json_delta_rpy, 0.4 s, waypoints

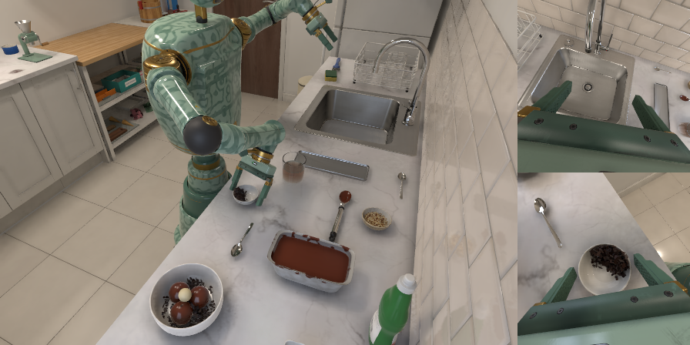R 343 -289 24, -16 -55 -82, -96 28 0, 104. L 417 381 330, 71 6 -70, 8 -100 0, 110. Base. Camera 687 -973 716, -31 72 -62, 91 40 0

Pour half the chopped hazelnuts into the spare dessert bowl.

{"right": {"position": {"x": 1.8, "y": 6.4, "z": 15.8}}, "left": {"position": {"x": -0.3, "y": -0.2, "z": 0.2}}, "base": {"forward": 0.0, "left": -0.1, "turn_left": 0.0}}
